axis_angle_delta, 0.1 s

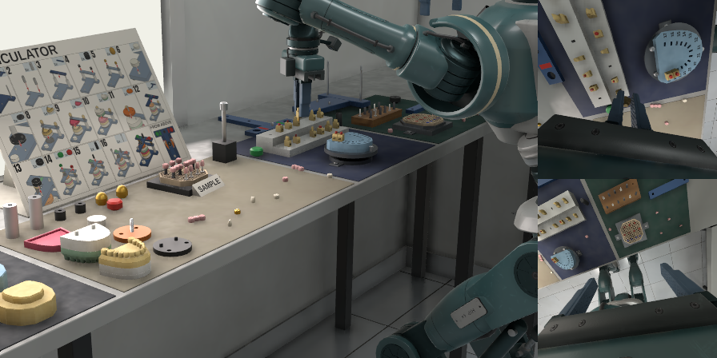R 325 -135 291, 0 0 -100, 0 -100 0, 110. L 434 193 97, 0 0 -100, -93 35 0, 13. Base. Camera -822 1534 553, 67 -67 -31, -70 -71 0

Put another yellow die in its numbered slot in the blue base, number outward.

left position: -2.4 -0.5 0.2; rotation: 0.00 0.00 -1.00 10.0; gripper: 0.8
